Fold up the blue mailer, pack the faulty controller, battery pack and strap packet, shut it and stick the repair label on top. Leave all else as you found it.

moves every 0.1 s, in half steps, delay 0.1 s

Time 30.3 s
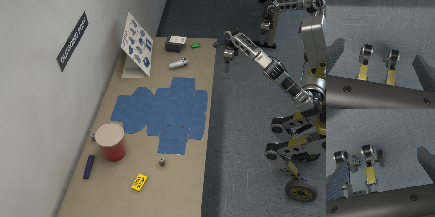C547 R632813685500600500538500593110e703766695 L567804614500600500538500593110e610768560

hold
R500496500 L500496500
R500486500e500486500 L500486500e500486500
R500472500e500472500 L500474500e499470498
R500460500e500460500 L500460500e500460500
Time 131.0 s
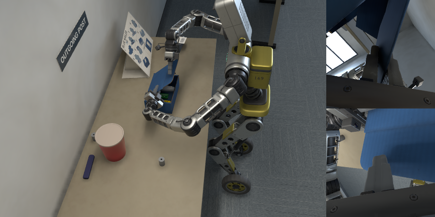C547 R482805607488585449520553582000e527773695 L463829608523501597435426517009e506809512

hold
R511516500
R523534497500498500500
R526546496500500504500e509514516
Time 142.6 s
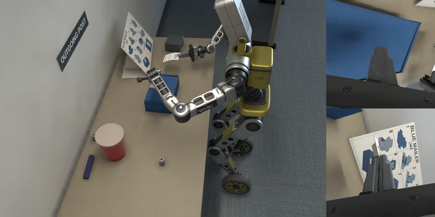C547 R494834678402507483492400502000e587792731 L459831614498584554519447583000e496795522

R475494394499498496500e399532484
R475494394500498496500e394536471
R473492394501498497500e389534460
R475492394499498496500
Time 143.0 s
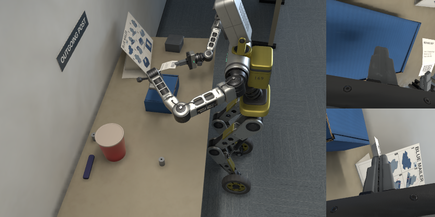C547 R488832655402510482490401503000e564799725 L459831614498584554519447583000e496795522

R473492394499498496500
R475494394499496496500
R472502403
R473512420499498498500
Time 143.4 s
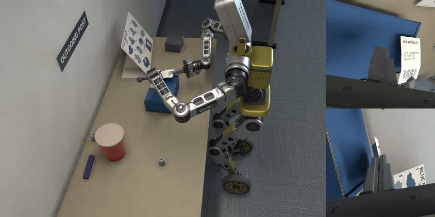C547 R483831632403512480487401503000e544806711 L459831614498584554519447583000e496795522

R483510453
R495502483
R499500498
hold
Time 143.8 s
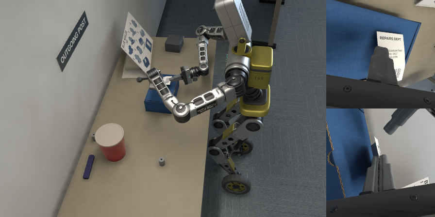C547 R480833624403513479486401503000e540809705 L459831614498584554519447583000e496795522

R500504500 L502504506
R496524501 L518518529
R494544502 L533534556
R494542502 L535544561
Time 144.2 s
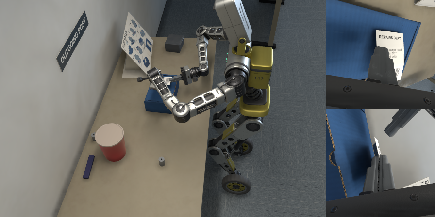C547 R479837624403513479486401503000e540811704 L463834620498584554519447583000e495797526

R496526501 L531546550
R498512501 L517546528502500499500
R500504500 L508544510
L500528500
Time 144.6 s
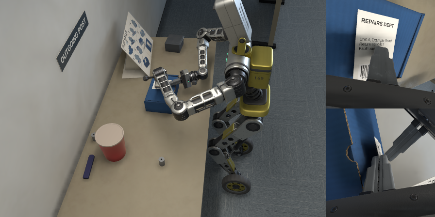C547 R479842624403513479486401503000e541813704 L467843627498584555519446582000e494801530

R499494498501498502513
hold
hold
L498502501
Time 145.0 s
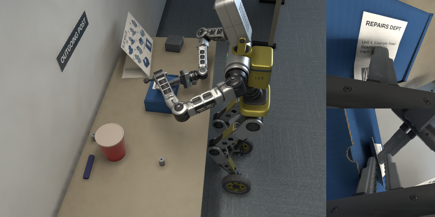C547 R478841624403513478486401503013e541812704 L467845627498584555519447582000e495802530

R503502501
R511500500
R523498499
R539498500
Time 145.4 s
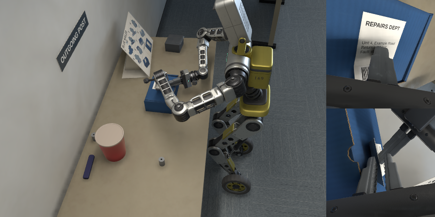C547 R480841624403513478486401503013e542813704 L467845627498584555519447582000e495802530

R549498500e510508503
R558498499e510510503
R559494498 L496502501
R539496500 L488492503
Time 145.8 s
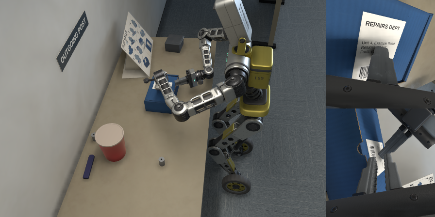C547 R491840624403513478486401503013e544815706 L467845627498584555519447582000e495802530

L476480505
R500500500 L464482508
L461494509
L469510508
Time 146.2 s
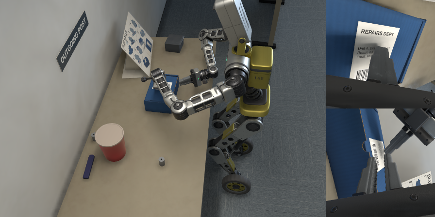C547 R495839624403513479486401503013e544816706 L462842628498584554519447583000e493800534

L481518506
L492516501
L502504499
L523494493
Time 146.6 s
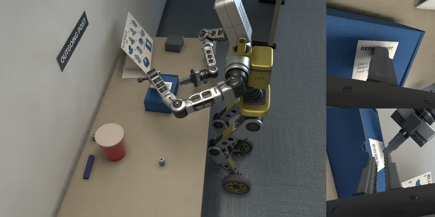C547 R495839624403513479487401503013e544815706 L458844629498584555519446582000e493801536

L551484486
L581486481
L594496477
L575514483
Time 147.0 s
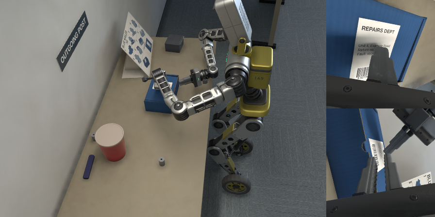C547 R495839624403513478486401503013e544815706 L471842627498584555519447583000e495801527

L541524490
L516520496
hold
hold
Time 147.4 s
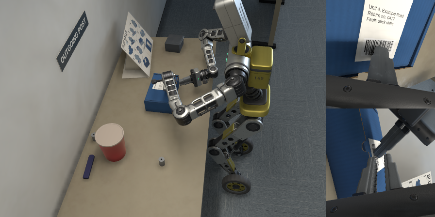C547 R494839624403513479486401503013e544815706 L478845625498584555519446582000e497803524

hold
R510496509500484500540 L502466488
R521488520500468500540 L500432474497502499540
R526484526498462501535 L500420457500502500540
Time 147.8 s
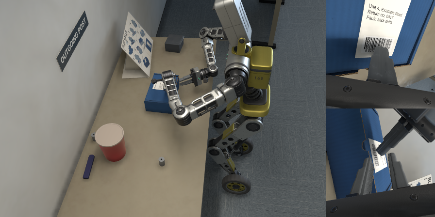C547 R496838626406513468486401501053e549810712 L478838622498584554519447583000e497799522

R526486526497460499500 L505434442500500500540
R527486526500460500500 L509442430500500500529
R529486525500460500500 L511444425
R529486525500460500500 L508446424
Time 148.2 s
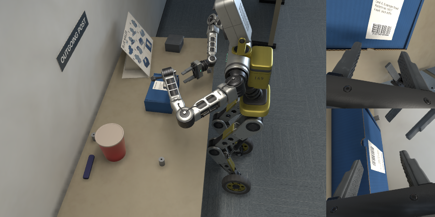C547 R503835632421512439487401498060e564797725 L480824606498584555519447582060e501793510

R527486526500460500500 L509450430e535472443
R525488525500464500500 L506468457e523478465
R524492523500470500500e537466511
R522494522500472500500e516460507 L500502500
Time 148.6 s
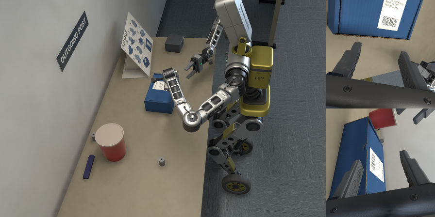C547 R508833637436512424488401495060e578790730 L482818598498584555519447582060e506789502

R523490521500468500500e501450504
R525488520499466498500e499454503
R520492513499476498500
hold
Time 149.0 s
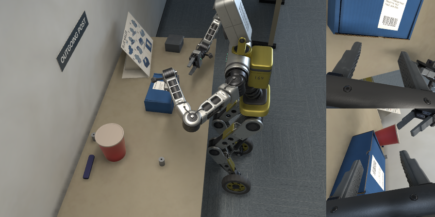C547 R512831641453512413489401492060e579781731 L481818598498584554519447582060e506789502

hold
hold
hold
hold
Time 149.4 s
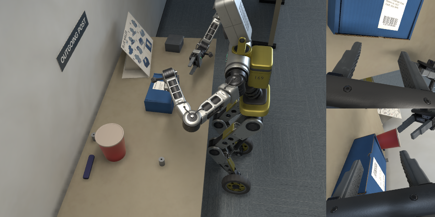C547 R512831641454512412489401492060e578781731 L481818598498584554519447582060e506789502

hold
hold
hold
hold
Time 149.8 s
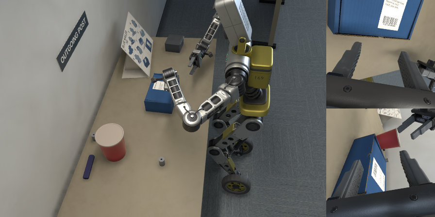C547 R512831641454512412489401492060e578781731 L481818598498584554519447582060e506789502

done
